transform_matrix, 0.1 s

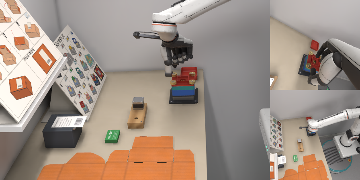R 510 -203 934, -1 -4 -100, -23 -97 4, 29, tips 23 31 155, 23 101 157, 9 62 105, -14 57 94, -30 56 84. Base. Camera 423 1433 1677, 13 -89 -44, -99 -11 -9
matrix: 0.973 -0.231 -0.011 0.510 -0.231 -0.972 -0.042 -0.203 -0.001 0.043 -0.999 0.934; gripper: 0.029; thumb: 0.023 0.031 0.155; index: 0.023 0.101 0.157; middle: 0.009 0.062 0.105; ring: -0.014 0.057 0.094; little: -0.030 0.056 0.084
base: 0.000 0.000 0.000

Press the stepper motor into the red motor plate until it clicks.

gripper: 0.041; thumb: 0.024 0.020 0.169; index: 0.024 0.117 0.173; middle: 0.007 0.064 0.129
